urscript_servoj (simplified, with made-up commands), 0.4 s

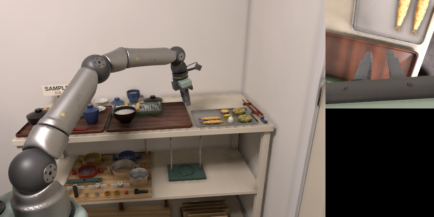R joints -27 55 -51 55 38 72 14, 748 50 910, 21 -7 -97, -44 -90 -3, 26. Torso joints 383. Base. Camera -138 -672 1333, 66 65 -37, 69 -72 -4
servoj([-0.4685, 0.9573, -0.8829, 0.9581, 0.6667, 1.2519, 0.2467])
rq_move(195)
set_torso([0.383])
set_base([0.000, 0.000, 0.0000])

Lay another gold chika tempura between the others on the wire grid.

servoj([-0.2130, 1.1308, -0.8836, 0.5103, 0.6848, 1.5169, 0.5621])
set_base([0.000, 0.000, 0.0002])
